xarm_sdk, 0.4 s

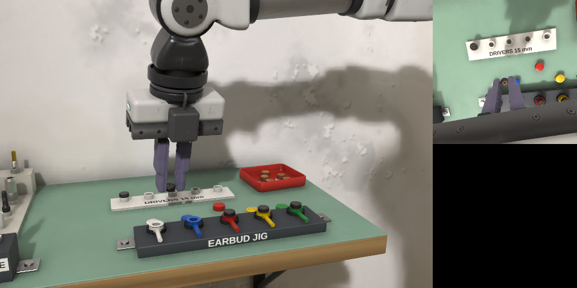R 693 137 57, 22 0 -98, -15 -99 -3, 14. Camera 224 342 240, 83 -49 -25, -51 -86 0
arm.set_servo_cartesian([692.8, 136.8, 57.0, -178.1, -12.4, -9.2])
arm.set_gripper_position(107)

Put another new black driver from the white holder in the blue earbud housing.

arm.set_servo_cartesian([636.7, 132.9, 48.6, -179.4, -0.3, -14.4])
arm.set_gripper_position(78)
